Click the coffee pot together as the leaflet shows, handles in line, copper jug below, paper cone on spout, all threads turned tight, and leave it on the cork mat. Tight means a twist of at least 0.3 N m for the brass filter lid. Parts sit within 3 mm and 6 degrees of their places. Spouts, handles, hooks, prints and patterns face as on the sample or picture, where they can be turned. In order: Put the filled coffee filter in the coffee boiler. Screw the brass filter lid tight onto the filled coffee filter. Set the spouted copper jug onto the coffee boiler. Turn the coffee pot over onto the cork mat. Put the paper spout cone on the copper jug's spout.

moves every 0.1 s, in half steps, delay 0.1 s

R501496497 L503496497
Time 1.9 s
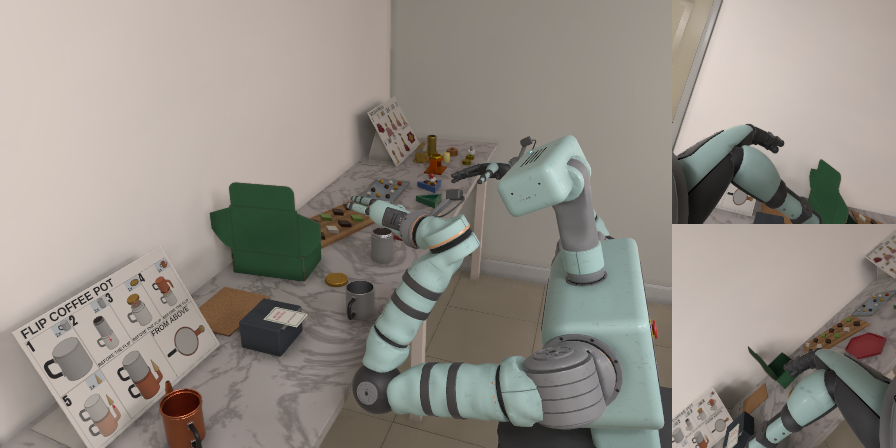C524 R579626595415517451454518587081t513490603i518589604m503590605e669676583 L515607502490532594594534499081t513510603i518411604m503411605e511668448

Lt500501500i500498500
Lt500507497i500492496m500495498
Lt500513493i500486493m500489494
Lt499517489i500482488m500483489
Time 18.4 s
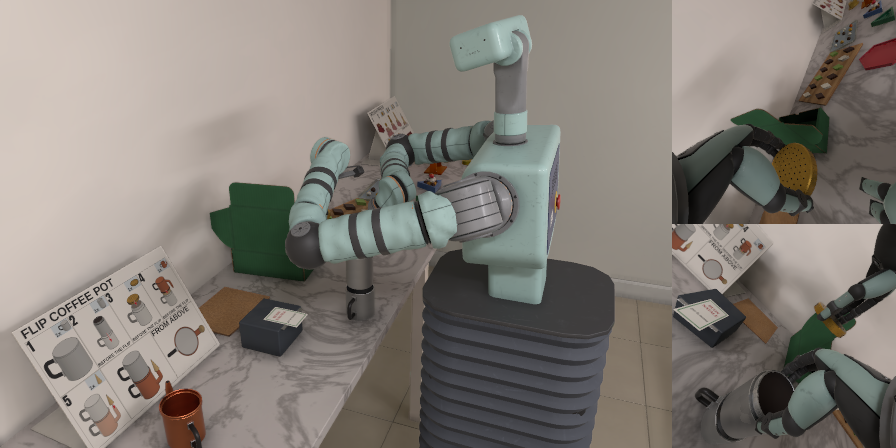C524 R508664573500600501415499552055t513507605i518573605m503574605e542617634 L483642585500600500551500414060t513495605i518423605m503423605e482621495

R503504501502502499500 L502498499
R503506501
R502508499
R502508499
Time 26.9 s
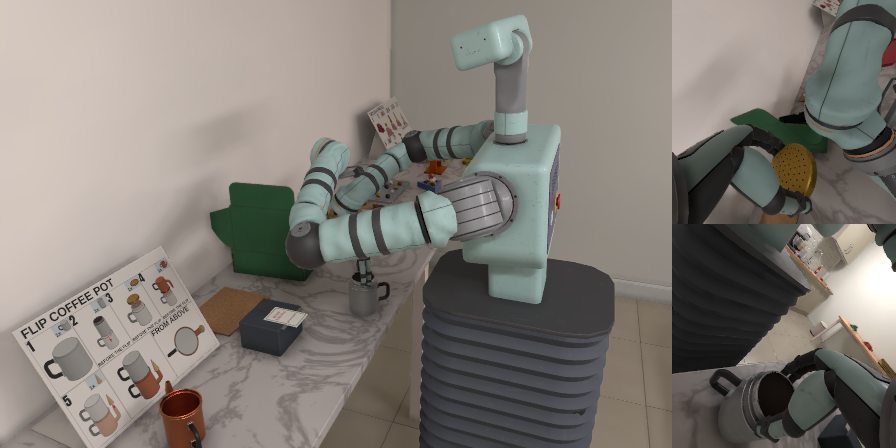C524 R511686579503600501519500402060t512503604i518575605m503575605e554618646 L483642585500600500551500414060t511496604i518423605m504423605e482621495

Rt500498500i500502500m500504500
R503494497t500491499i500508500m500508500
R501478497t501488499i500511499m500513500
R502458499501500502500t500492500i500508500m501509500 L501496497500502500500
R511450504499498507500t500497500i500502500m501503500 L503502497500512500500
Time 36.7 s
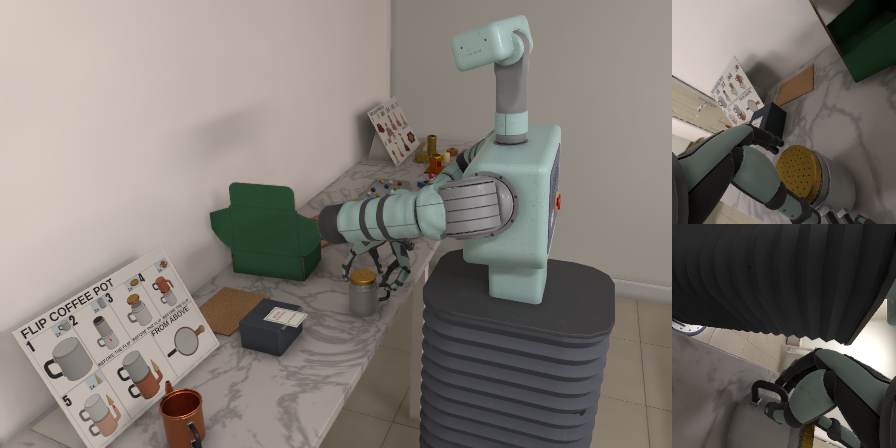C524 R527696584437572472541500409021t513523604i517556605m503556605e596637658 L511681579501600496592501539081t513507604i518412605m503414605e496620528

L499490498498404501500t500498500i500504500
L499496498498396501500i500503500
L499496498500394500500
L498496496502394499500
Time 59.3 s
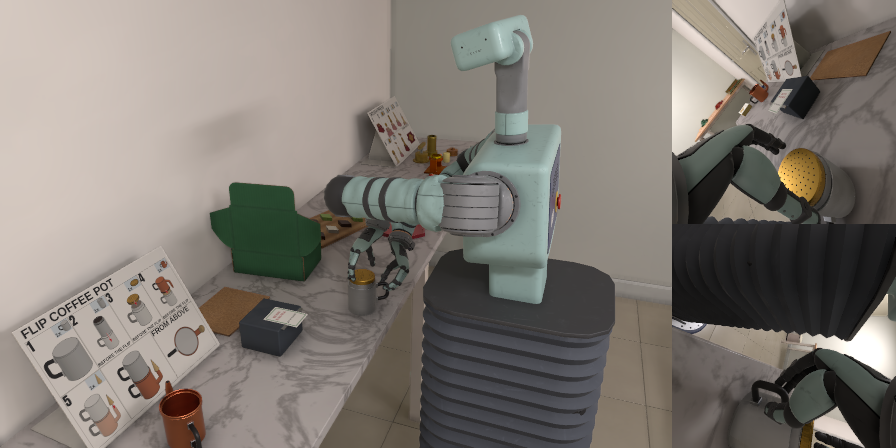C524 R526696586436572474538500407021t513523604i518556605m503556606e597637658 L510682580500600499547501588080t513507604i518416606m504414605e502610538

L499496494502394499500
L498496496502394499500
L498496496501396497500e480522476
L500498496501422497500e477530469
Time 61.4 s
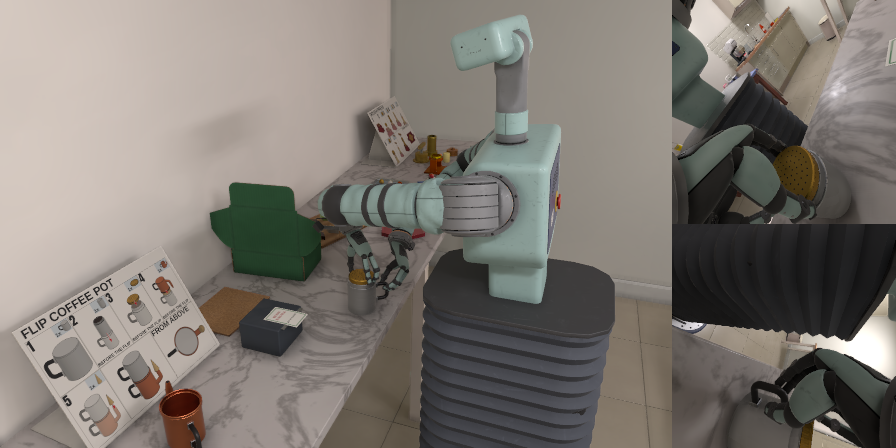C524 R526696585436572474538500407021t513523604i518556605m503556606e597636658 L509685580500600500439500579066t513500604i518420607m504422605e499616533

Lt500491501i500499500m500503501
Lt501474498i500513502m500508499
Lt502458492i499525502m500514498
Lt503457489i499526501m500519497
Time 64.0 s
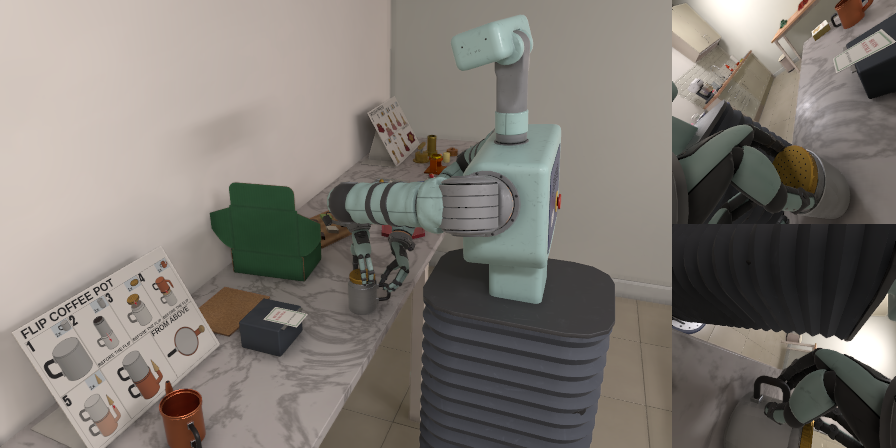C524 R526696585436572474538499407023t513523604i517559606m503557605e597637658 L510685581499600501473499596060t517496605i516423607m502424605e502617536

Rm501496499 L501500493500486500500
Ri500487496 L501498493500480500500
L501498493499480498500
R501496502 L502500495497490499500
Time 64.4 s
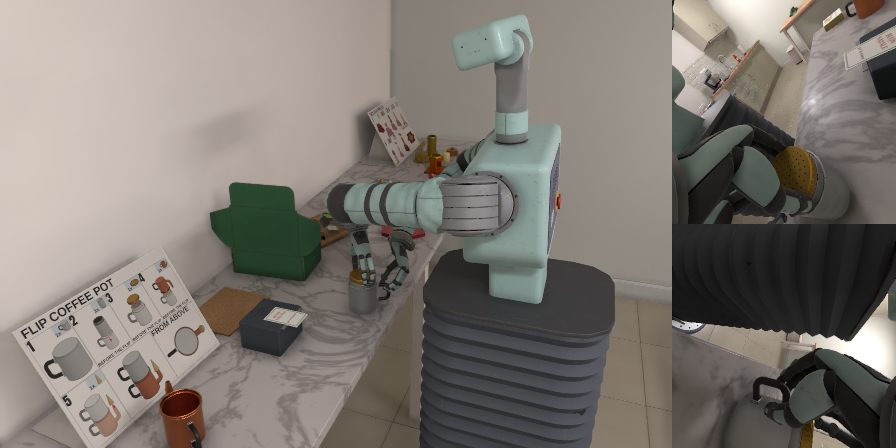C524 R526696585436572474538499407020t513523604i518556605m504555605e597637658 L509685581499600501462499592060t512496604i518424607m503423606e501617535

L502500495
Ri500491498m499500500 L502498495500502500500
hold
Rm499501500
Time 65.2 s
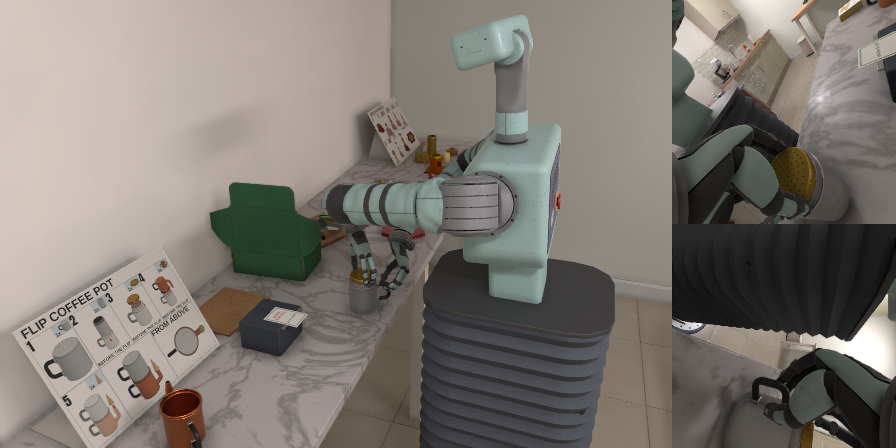C524 R526696585436572474538500407021t513521604i518553604m503557605e597636658 L509685580500600500451500587062t509497604i519423608m504422606e500617534

Ri499500500 Lt501501500i500499500m500498500
R501496497i500502501 Lt500501500i500498500m500498500
Ri500505501 Lt500504499i500492497m500494500
R501496497i501505501 L501494497500502500500t502512499i500484493m500490500
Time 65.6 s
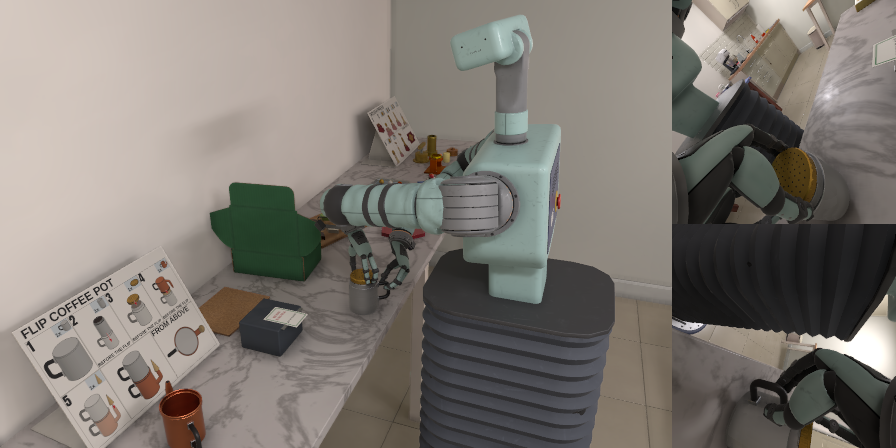C524 R526696586436572474538500407022t513521604i517553604m503558605e597636658 L510685580500600500447500585067t510500604i519422607m503420606e500617534

R511486500i500504501 L500480500501512502500t503509499i499484493m500493499
R522474501 L498462501503522501500t502504500i499490495m500498499
R535460509498498501500 L495446494504514500500t501499501i500496499m500502500
R540446517499500498500 L490436483507498501500t501498501i500501501m500502500
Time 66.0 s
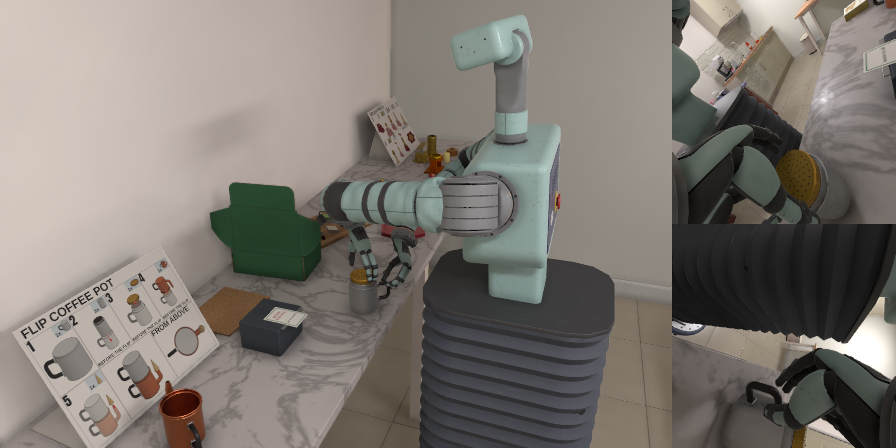C524 R530692586436572474538500407025t513521604i517558605m503559605e601632661 L509679580499600501455498590081t512509603i518406601m503413605e498611533

R525438531502508495500 L479450463513486505500i500503502
R499434547505516491500 L466472443518478507500i500504502e440476415
R473436552501522488500 L462482434520476506500i500504502
R456440553498524486500 L463486431521476508500t500499500i500504502
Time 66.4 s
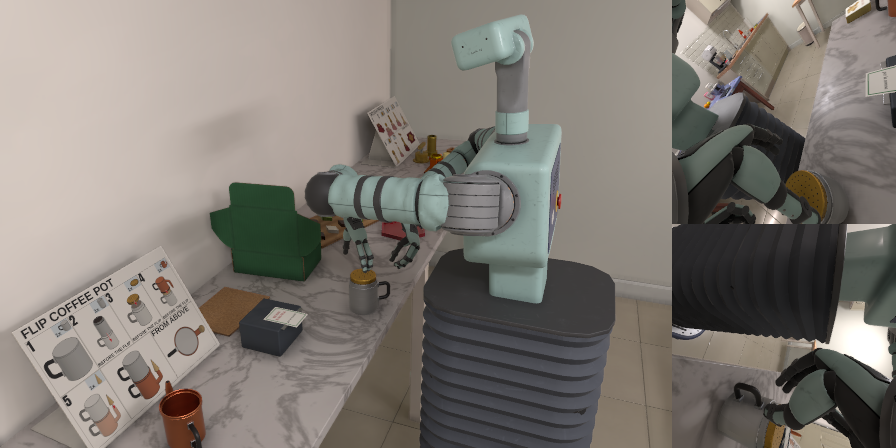C524 R533679596438576480530500405025t513521604i517558605m503559605e606618665 L503670572494599513446486583081t513507604i518409603m503414605e486605515

R452446550492522486500 L465488430522476510500i500504502
R457452546490518487500 L467486427524476509500i500504501
R467460539494514487500 L470486423524478509500
R480468529499512487500 L469486422523480512500
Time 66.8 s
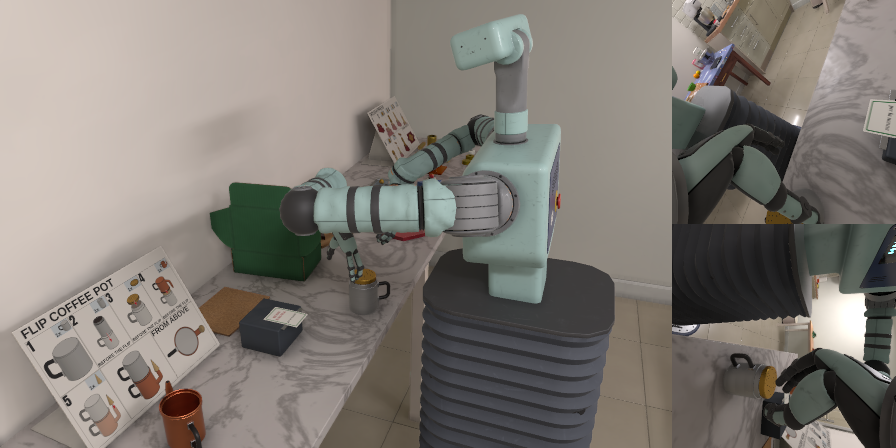C524 R523668607444581485514492401025t513521604i517558605m503559605e604612666 L495668557483594528434468567080t513507604i518414605m503414605e479605489

R491480515501508493500 L471486421523480512500
L476484421523480512500
L479484424520480511500
L483484429518480512500
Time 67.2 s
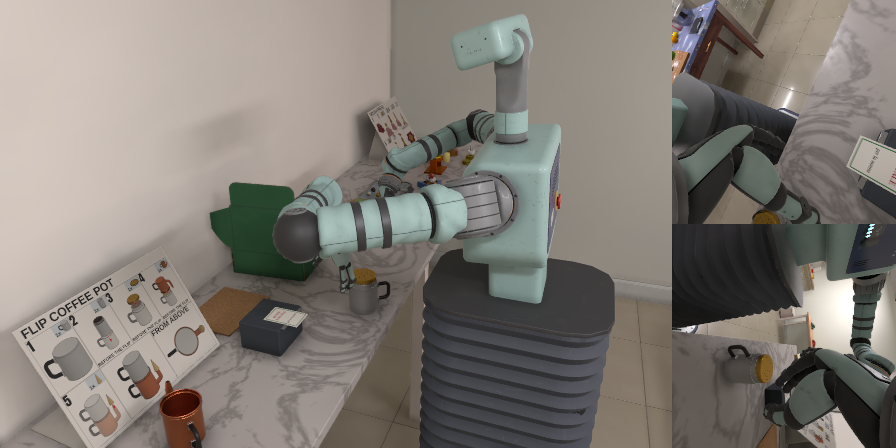C524 R521665610447584488509491401025t513521604i517558605m503559605e603610666 L488664540469586541428450549079t513506604i518415605m503414605e482604462

L490488448516480511500
L494492468515480509500
L498494486509488505500
L500496496
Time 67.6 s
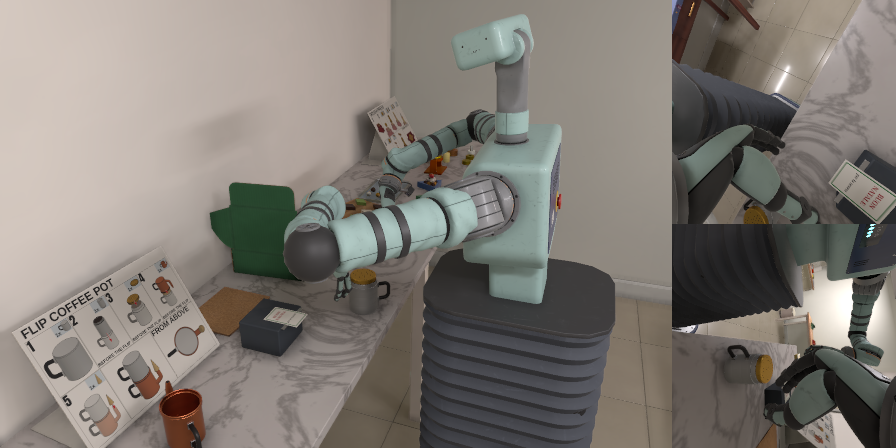C524 R521665610447584488509492401025t513521604i517558605m503559605e603610666 L486662530456578545427440532079t513506604i518415605m503414605e487603449

hold
L502498499500500500500
R502498499
R502504499502500499500e498514501 L502506499e498510501
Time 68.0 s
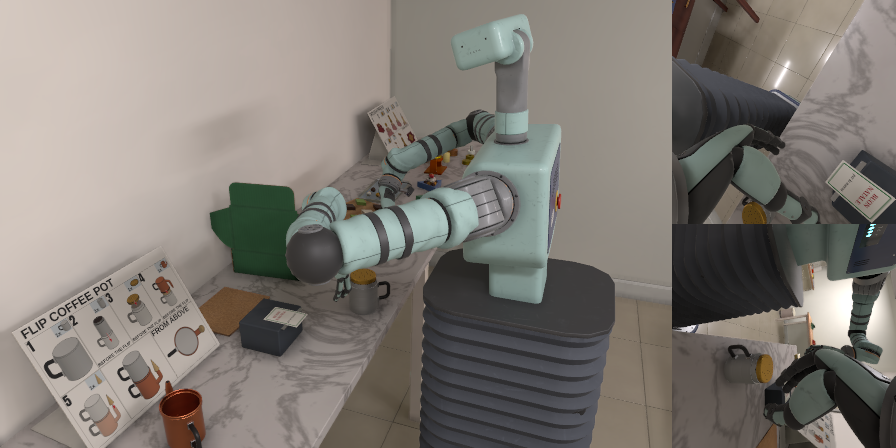C524 R521665610447584488509491401025t513521604i517558605m503559605e603610666 L486662530456577545427440531079t513506604i518415605m503414605e487603449

R501518497e500540500 L502520499e495524502
R501534497499500498500e503564501 L502534499e492538501
R500544500e504574500 L500544500499500498500e490548502
R500552500e504576498 L500552500e490554502
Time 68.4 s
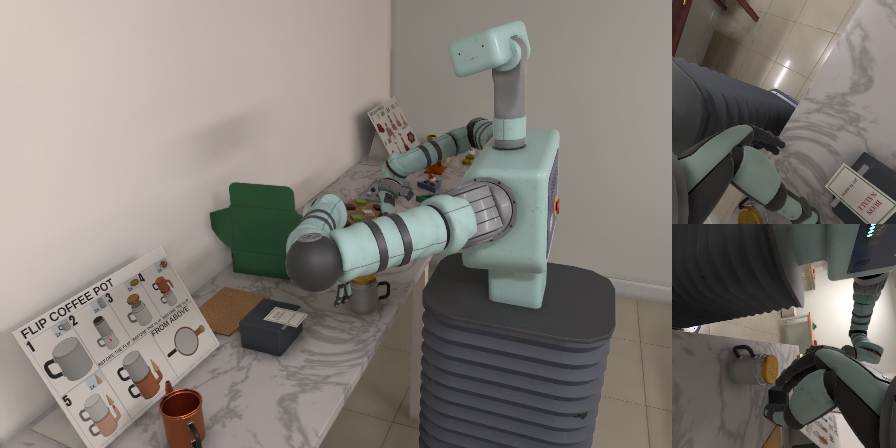C524 R521672610448585488509491401025t513521604i517558605m503559605e604622666 L486669530456578545426440531079t513506604i518415605m503414605e485611449

R500542500e503560501 L500542500e492546501
R502534499e501550502 L501534497e492538501
R504532498e499546503 L503530497e491536500
R503532497e498546505 L504532498e490538502
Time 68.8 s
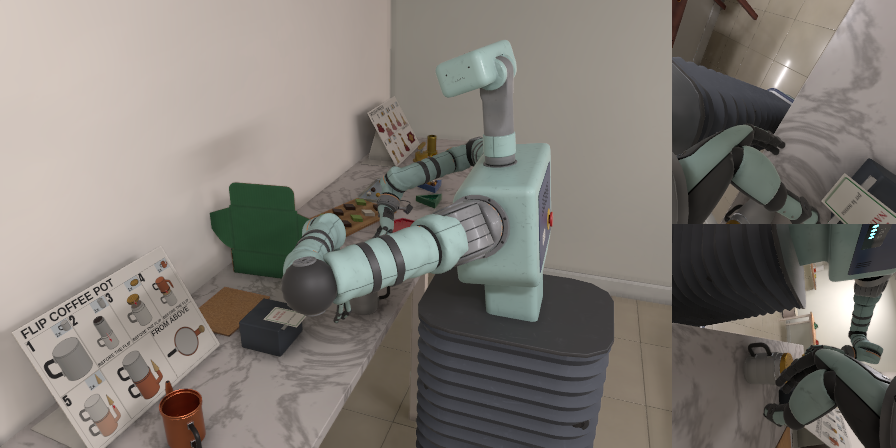C524 R520682610448585488509491401025t513521604i517558605m503559605e604634667 L485679530456578545426441531079t513506604i518415605m503414605e484620449

R502536499e497550503 L502536499e488542503
R502538499e499552503 L500538500e488544503
R500534500e497548503 L502534499e487540501
R502532499e498548505 L504532498e487540501
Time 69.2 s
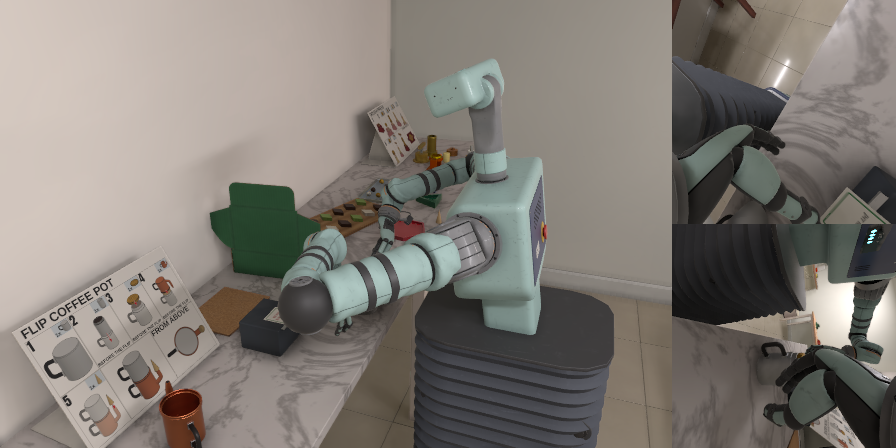C524 R520690610448585488509492401025t513521604i517558605m503559605e604645668 L485688530456578545426441531079t513506604i518415605m503414605e481630450

R503526497e498546505 L502528499e487538501
R501516497501500502500e498538505 L502516499501500502500e489530500
R502502499e502522504
Re500510500 L502496499
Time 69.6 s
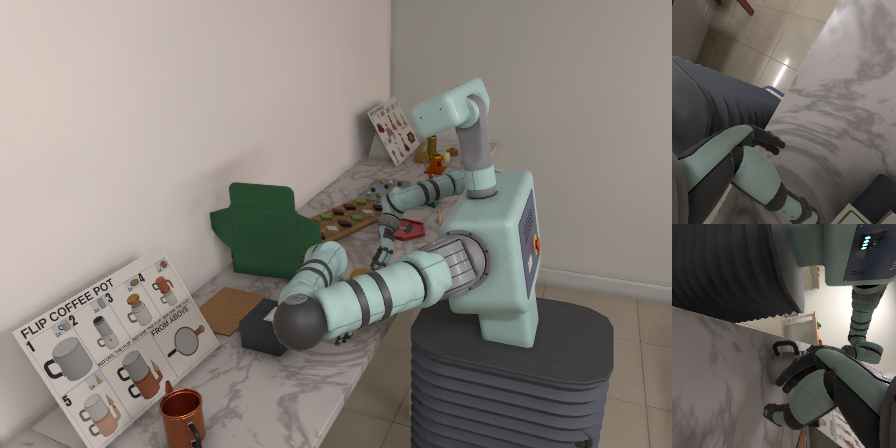C524 R520696610448584488509492401025t513521604i517558605m503559605e604652669 L486693530456578545426440531079t513506604i518415605m503414605e479636450

hold
hold
hold
L499500498506486499500t500496500i500504500m500503500
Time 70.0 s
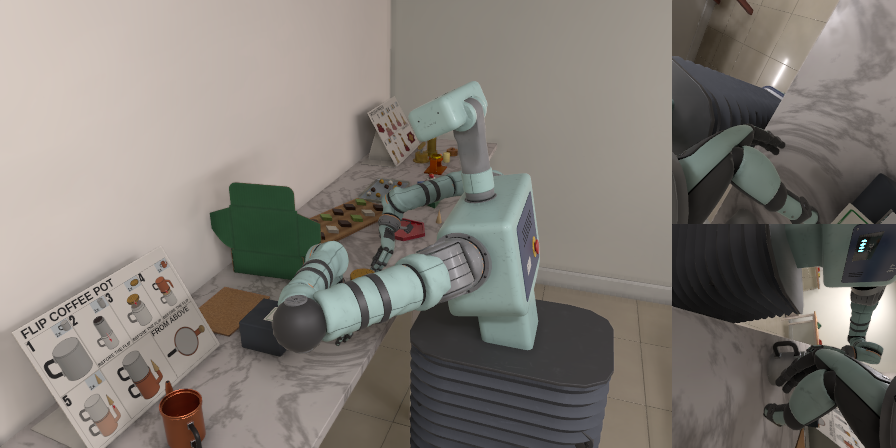C524 R521695610447584488509492401025t513521604i517558605m503559605e605652668 L486692530456577545426440531079t513506604i518415605m503414605e479635450

L498498496510472498500t500494500i500510500m500508500
L491496491512468497500t500494500i500506500m500511500
L483496486514468496500t500494500i500505500m500505500
L474496481513466499500i500501500
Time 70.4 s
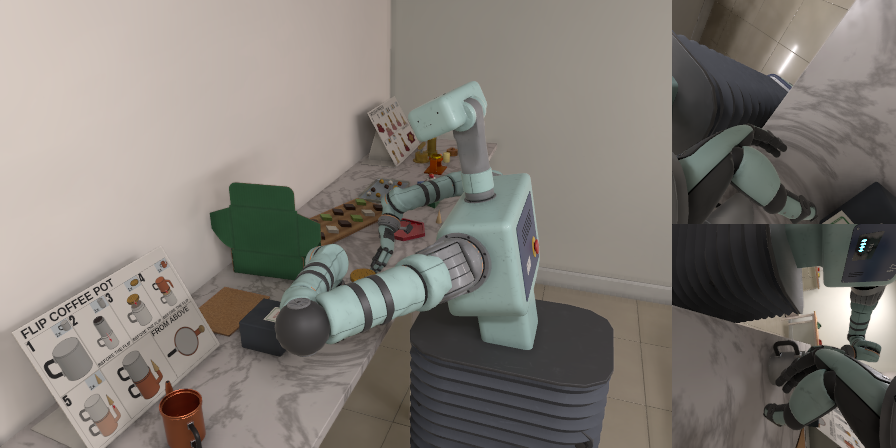C524 R521695610447584488509492401025t513521604i517558605m503559605e605652668 L484692529450576542422440515066t513501604i518423605m503422605e481635446

L469496479513466499500t500487501i500509501m500503500
L469494479514466498500t500497500i500503500m500502500
L468494477513466499500t500489500i500507500m500504500
L468492477513466499500t500503500i500498500m500501500
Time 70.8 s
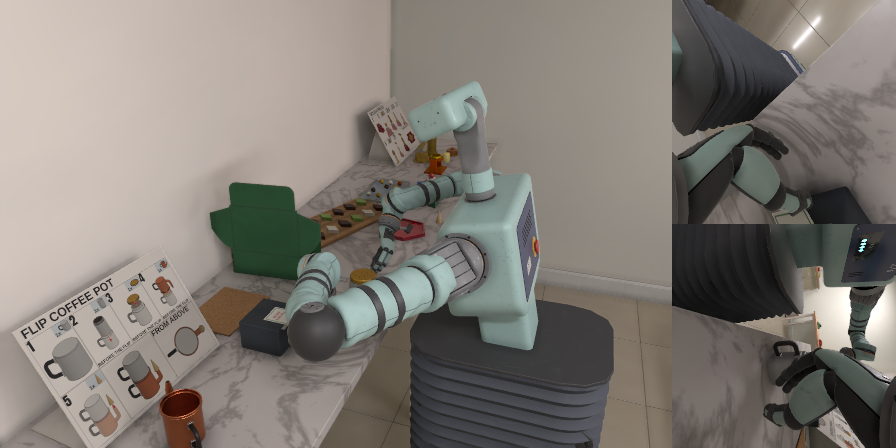C524 R521695610447584488509492401025t513521604i517558605m503559605e605653668 L476691524440572534421441484053t513492605i518428606m503425605e489631437

L469492479513466499500
L468492477513466501500i500497500
L470492476513466501500
L470492476513466501500
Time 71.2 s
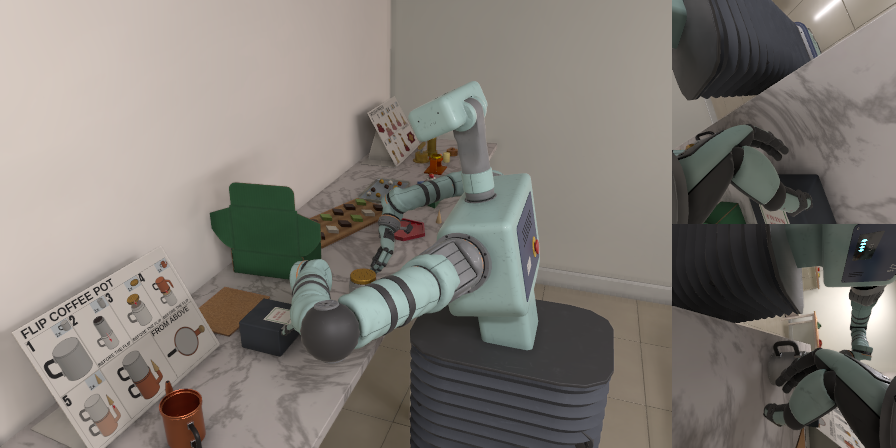C524 R521695610447584488509492401025t513521604i517558605m503559605e605653668 L469690519432570524428445458055t513494605i518427606m504426605e494627432

L468492477513466501500
L468492477514466502500
L470490476514466502500
L470490476514466502500
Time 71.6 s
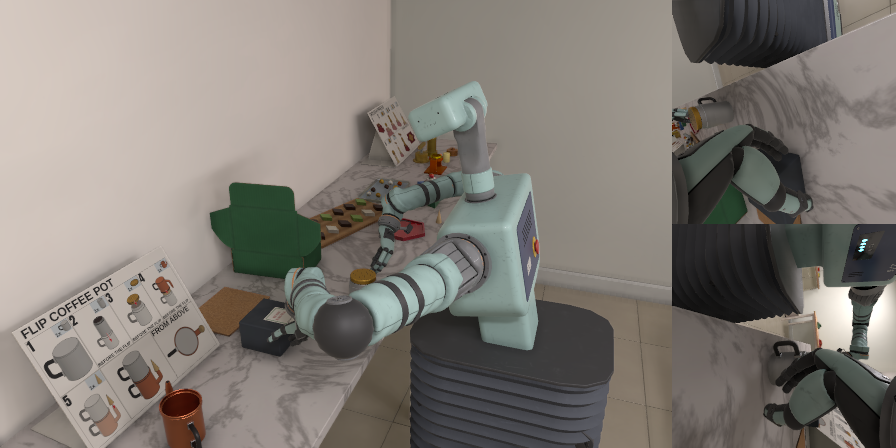C524 R521695610447584488509492401025t513521604i517558605m503559605e605653668 L461689514427567513443450435056t513495605i518427606m504426605e499623429

L467490475516466502500
L464490474516466502500
L464490474514468502500
L467488475513468501500
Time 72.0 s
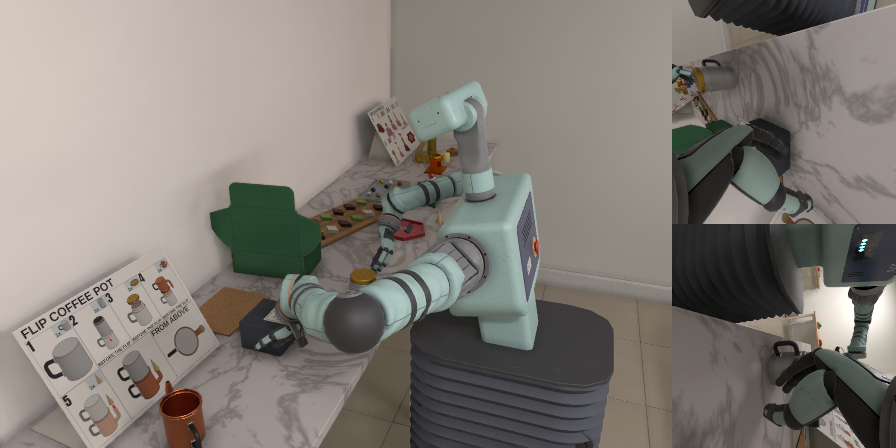C524 R521695610447584488509492401025t513521604i517558605m503559605e605653668 L453687508425566501462458417056t513495605i518427606m504426605e502619427

L466488473513466501500
L464488474516466502500
L464488474516466502500
L464488474514466502500
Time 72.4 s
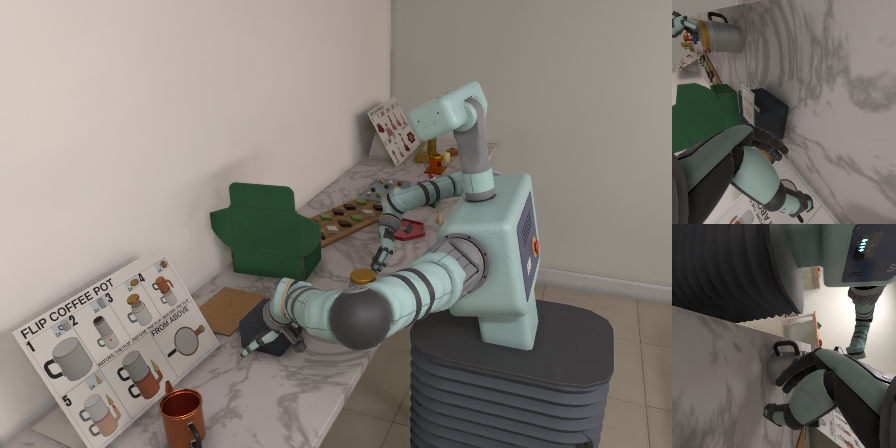C524 R521695610447584488509492401025t513521604i517558605m503559605e605653668 L445685502426566489485469406056t513495605i518427606m503426605e504618426

L464486474514466502500
L464486474516468502500
L463486475516468502500
L463484475515466500500
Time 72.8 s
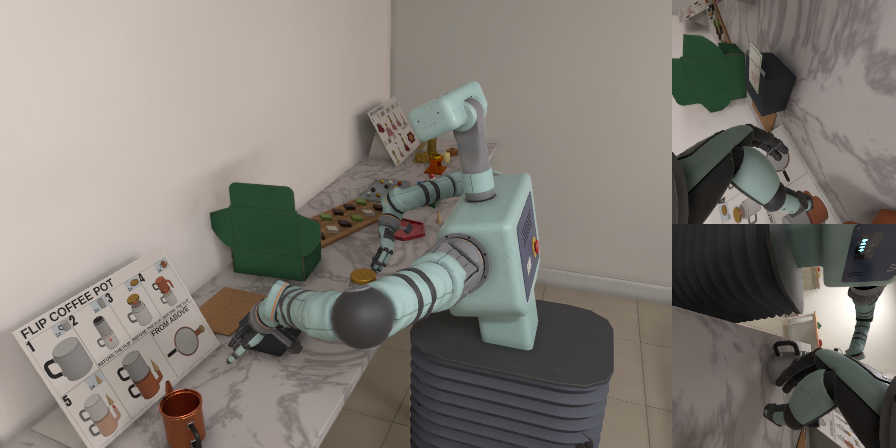C524 R521695610447584488509492401025t513521604i517558605m503559605e605653668 L437682496429568479510480403056t513495605i518427606m503426605e504618426

L461482476515466500500
L458482475513466501500
L457482473513466501500
L455480472513466501500
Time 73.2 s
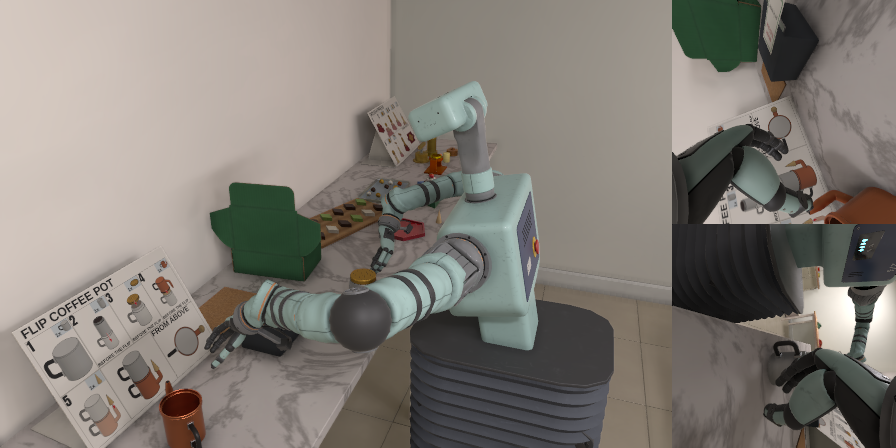C524 R521695610447584488509492401025t513521604i517558605m503559605e605653668 L427679490437571469536491407056t513495605i518427606m504426605e503620426

L454480470513468501500
L457494473512474501500
L463512477509482500500
L475524483504490500500
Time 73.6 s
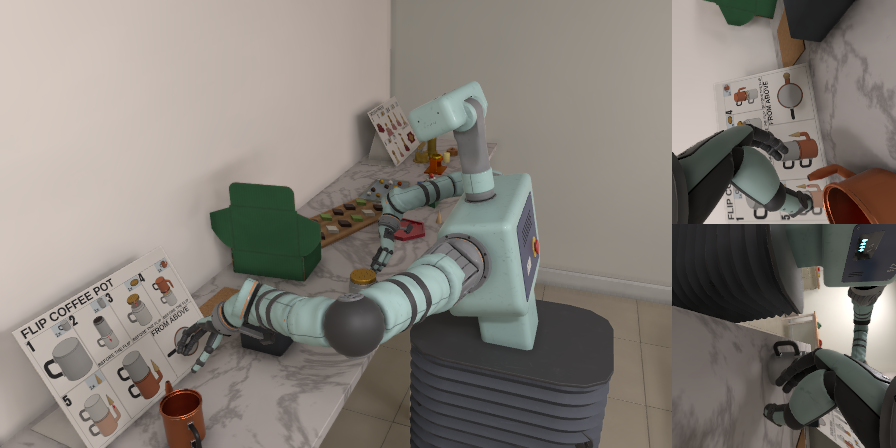C524 R521695610447584488509492401025t513521604i517558605m503559605e605653668 L417678484445574463555499417056t513495605i518427606m503426605e500624427

L486528489
L496518495
hold
hold
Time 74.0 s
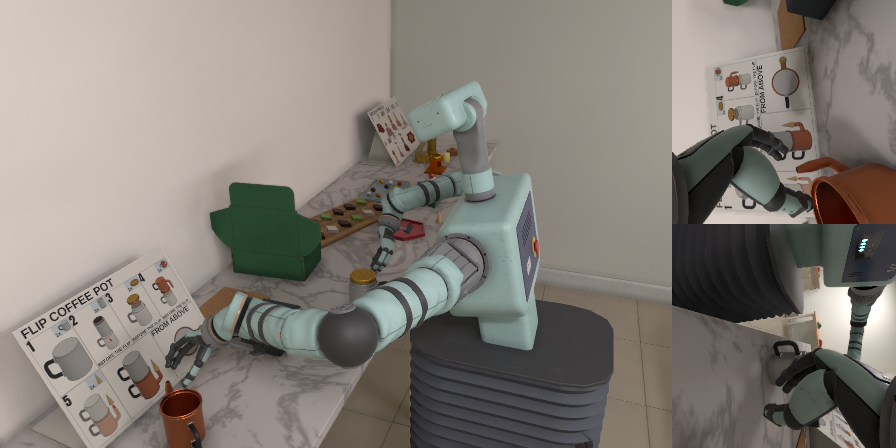C524 R521695610447584488509492401025t513521604i517558605m503559605e605653668 L414683481446575462557500418056t513495605i518427606m504426605e499627428

hold
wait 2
L501496502
hold
L503496501
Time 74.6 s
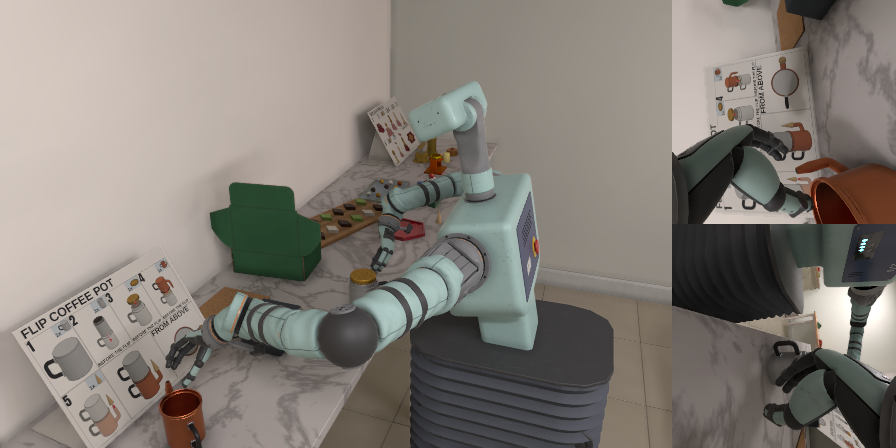C524 R521696610447584488509492401025t513521604i517558605m503559605e605653668 L414683482446575462557500418056t513495605i518427606m504426605e499627428

hold
hold
L498510496
L493522494499500503500
L490528493e493518503
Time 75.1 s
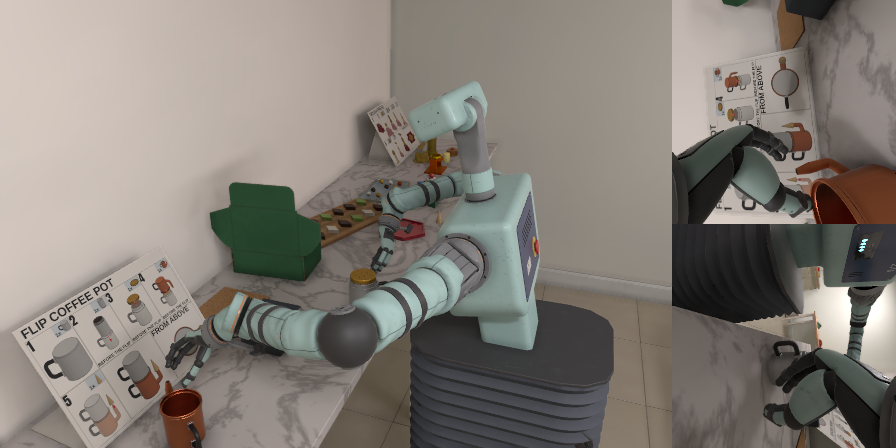C524 R521695610447584488509492401025t513521604i517558605m503559605e605653668 L414685482445575462557500418056t513495605i518427606m504426605e498629428

L492530493
L492530493
L492526493
L496520495
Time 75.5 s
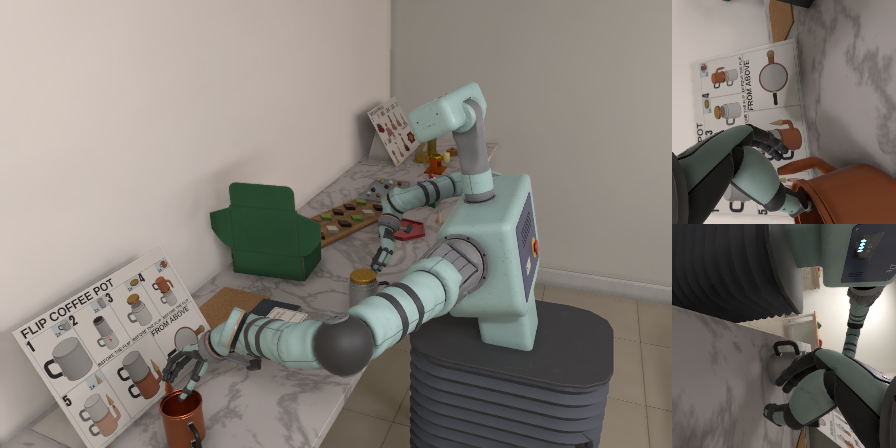C524 R520695610447584488509492401025t513521604i517558605m503559605e605653669 L411692480445574462557500418056t513495605i518427606m504426605e497633429

L497514497
L499506498
hold
hold
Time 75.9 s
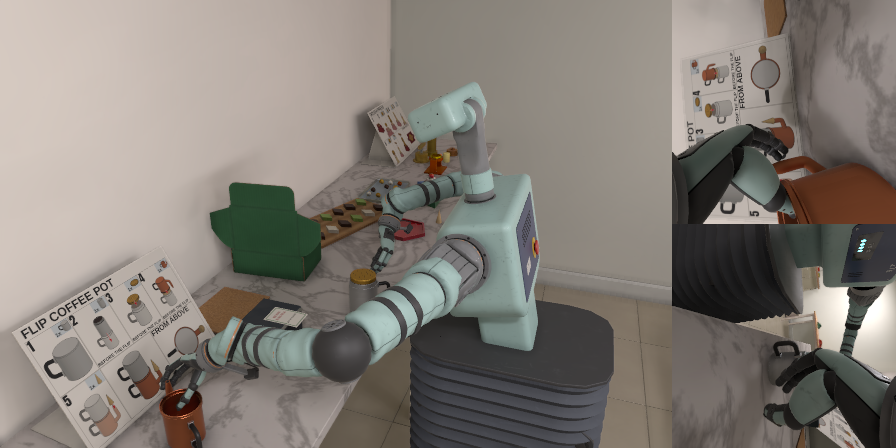C524 R521695610447584488509492401025t513521604i517558605m503559605e605653669 L410695479445574462557500418056t512495605i518427606m504426605e496634429

Lt500496500i500504500m500505500
hold
Lm500505500
Lt501496500i500504500m500505500
Li500504500m500505500
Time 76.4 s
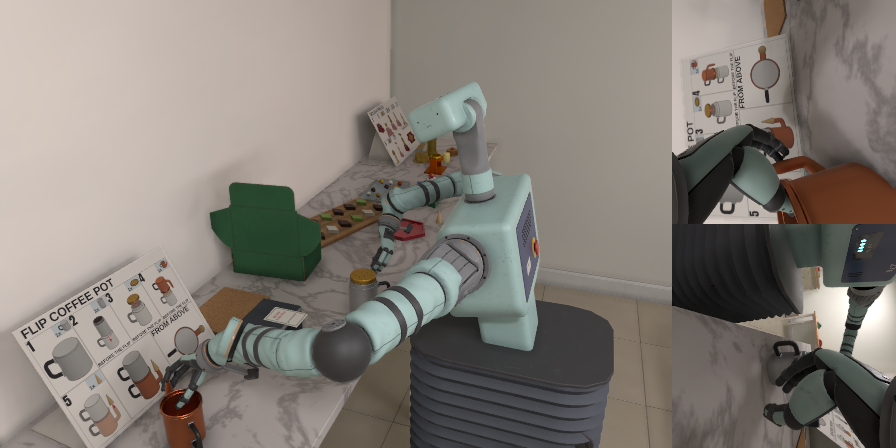C524 R521695610447584488509492401025t513521604i517558605m503559605e604653669 L410695479445574462557500418049t512492605i518430606m504431605e496634429

Lt501496500i500504500m500505500
Lt501496500i500505500m500505500
Lt501496500i500505500m500505500
Lt500496500i500506500m500500499
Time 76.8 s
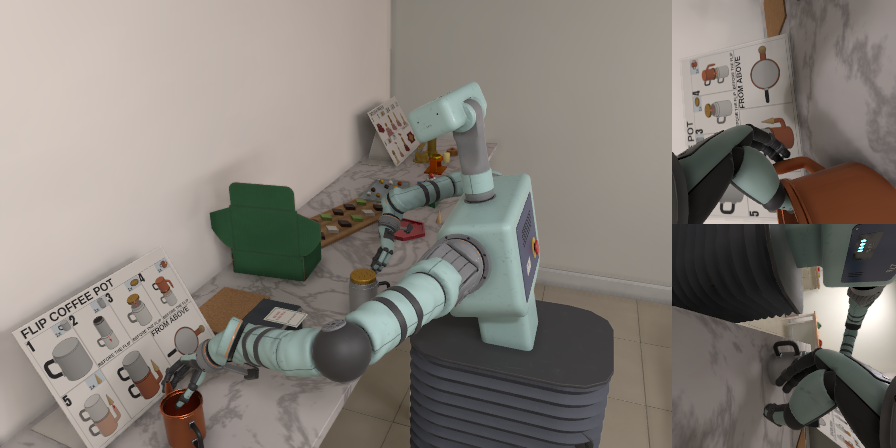C524 R521695610447584488509492401025t513521604i517558605m503559605e605653669 L410695479445574462557500418040t512489605i518436606m504437606e496634429

Lt500495500i500506500m500499500
Li500506500
Lt501499500i500502500
Lt501490498i500507498m500504499
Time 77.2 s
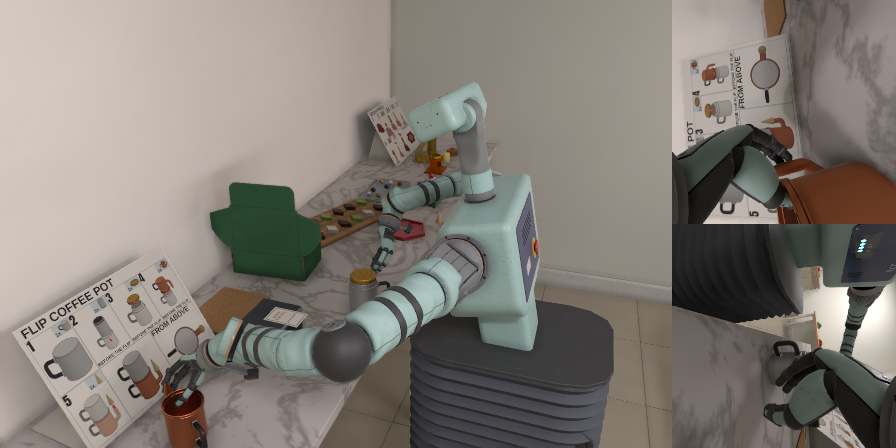C524 R521695610447584488509492401025t513521604i517558605m503559605e605653669 L410695479445574462557500418034t512485605i518441606m503436605e496634429

Lt502481496i500512496m500507498
Lt501488498i500507498m500504499
Lt502487497i499506498m500505498
Lt502485497i499508498m500506498
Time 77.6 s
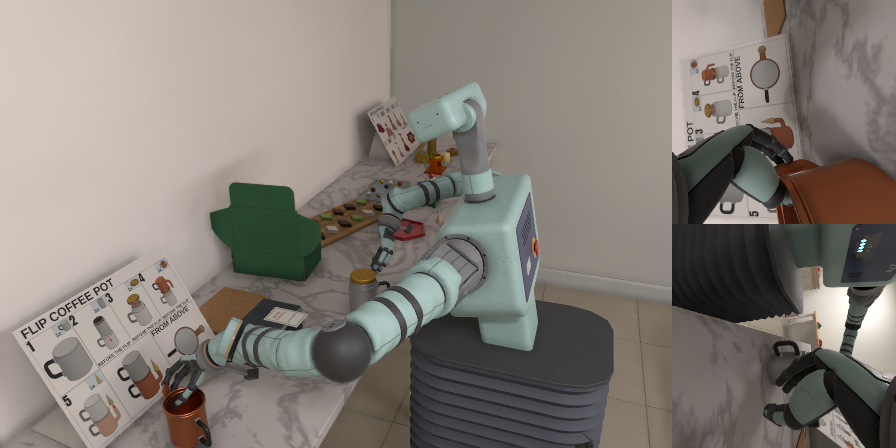C524 R521695610447584488509492401025t513521604i517558605m503559605e605653669 L410695479445574462557500418029t512482604i518444605m503437605e496634429

Lt502484496m500507498
Lt502482495i499511497m501508498
R498490496493500499500t500494500i500506500m500506500 L502486499t502478493i499514495m501509497
R492478493479500496500t500488500i500512500m500511500 L502466499t502480495i499513496
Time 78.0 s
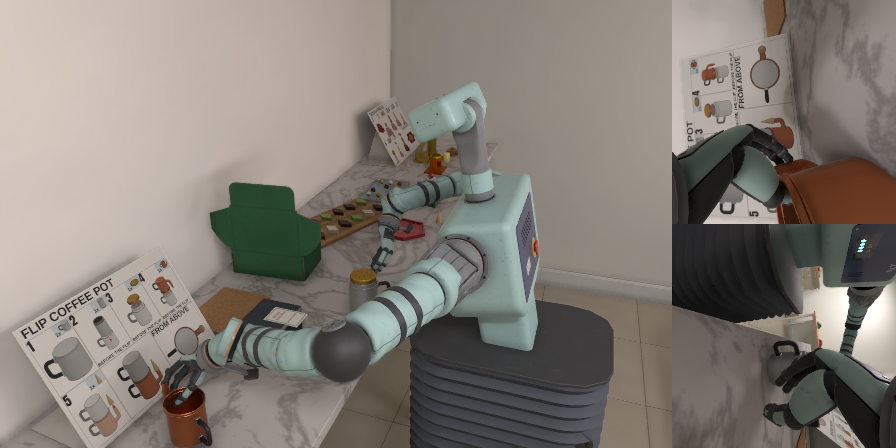C524 R520695610448584488509491401025t513521604i517558605m503559605e604653669 L410695479445574462557500418028t512481604i518444605m503437605e497634429

R484454483470500496500t500483500i500516500m500516500 L508446507504498500500t501487497i500506498m500508498
R473428473468498497500t500482500i500518500m500517500 L517432519513496499500t501491497i500505499m500506499
R467412466468498497500t500482500i500518500m500518501 L529428531521494497500t499501501i500502500m500501501
R466406463467500495500t500482497i500517497m500518499 L539434544528492494500t500499500i500504499m500501501
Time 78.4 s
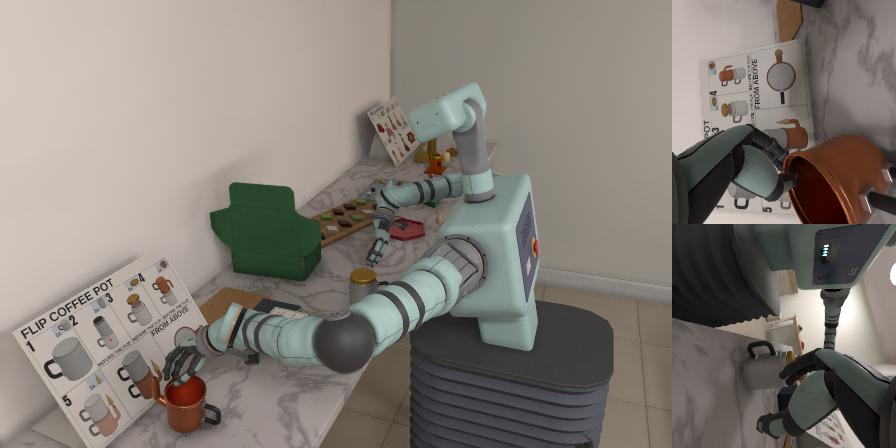C524 R515683605451581469509470405063t512502605i517578606m503577605e598656668 L413684482446577466559505419004t514467601i517454603m504447603e499626428

R466404463469500494500t500487497i500511497m500513498 L546440549534492493500t500495498i500506497m500501500
R466406463470498496500e442500497 L546444549537492494500t501491496i500507497m500502499
R466406463471498498500e440504494 L547448547536494493500t501488495i500507497m500503499
R466406463471500498500e436520485 L546454543536494493500t501487495i499509498m500507499
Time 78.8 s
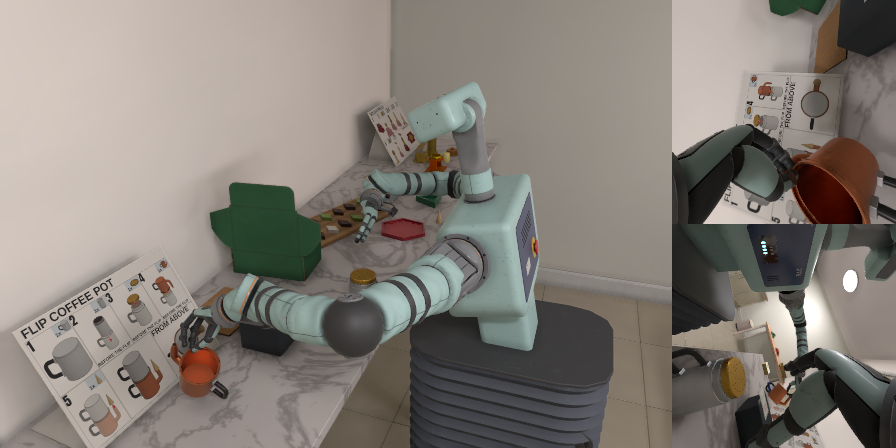C524 R508663596455574450508448415081t512487602i517589604m503593604e585656668 L422671494451586483564522427000t514465600i517457601m504448603e503619427

R466408463470500496500e431532478 L544456544538494492500i499510497
R472426471477500497500e442528478 L535464535530498493500t499507505i501495503m500499503
R487462486 L518482516514500496500t500506504i501499502m500500503
Lt501503503i501500502m500501502
